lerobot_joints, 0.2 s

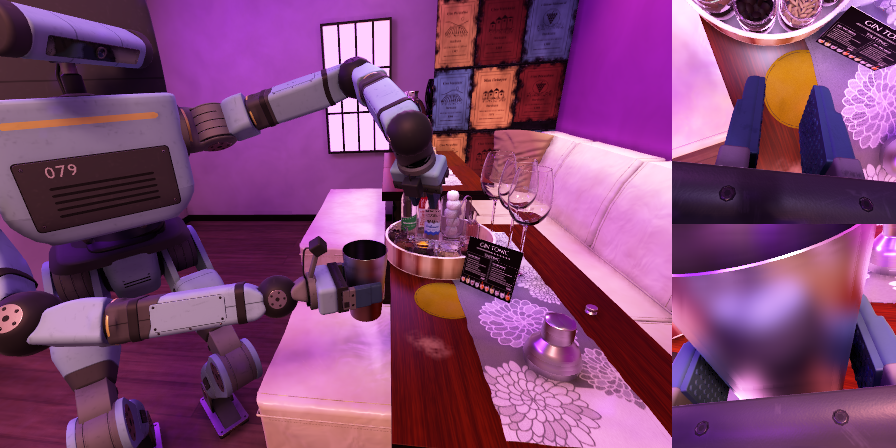R joints 51 -14 -73 57 -160 -1 -155, 615 353 865, 40 91 0, 91 -40 0, 75. L joints 116 53 -127 90 83 -101 -41, 605 528 991, -19 54 -82, 95 32 -1, 27. Torso joints 217. Camera 1031 -8 1207, -76 54 -37, 60 80 -6
{"right_j1.pos": 51.5, "right_j2.pos": -14.1, "right_j3.pos": -73.3, "right_j4.pos": 57.1, "right_j5.pos": -159.7, "right_j6.pos": -0.9, "right_j7.pos": -155.3, "right_grip.pos": 80, "left_j1.pos": 115.8, "left_j2.pos": 53.1, "left_j3.pos": -127.4, "left_j4.pos": 90.3, "left_j5.pos": 83.5, "left_j6.pos": -101.2, "left_j7.pos": -40.7, "left_grip.pos": 28, "t1.pos": 217.3}

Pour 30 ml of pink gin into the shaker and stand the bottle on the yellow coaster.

{"right_j1.pos": 51.4, "right_j2.pos": -14.1, "right_j3.pos": -73.2, "right_j4.pos": 57.0, "right_j5.pos": -159.7, "right_j6.pos": -1.0, "right_j7.pos": -155.3, "right_grip.pos": 70, "left_j1.pos": 116.6, "left_j2.pos": 56.0, "left_j3.pos": -129.5, "left_j4.pos": 86.3, "left_j5.pos": 80.4, "left_j6.pos": -101.4, "left_j7.pos": -45.2, "left_grip.pos": 28, "t1.pos": 218.4}
